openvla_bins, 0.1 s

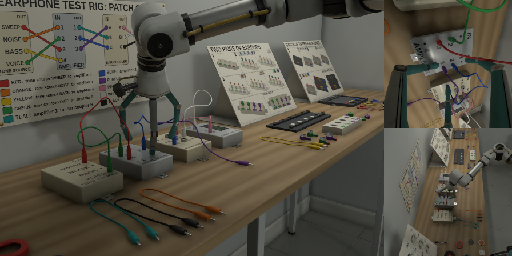R -98 37 929, -6 82 56, -16 -57 81, 86, tips 0 -33 195, 50 29 200, -49 28 200. Base. Camera 318, 0 -97 -25

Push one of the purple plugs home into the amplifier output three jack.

128 125 127 115 129 125 166 128 128 128 128 128 128 128 128 128 128 128 128
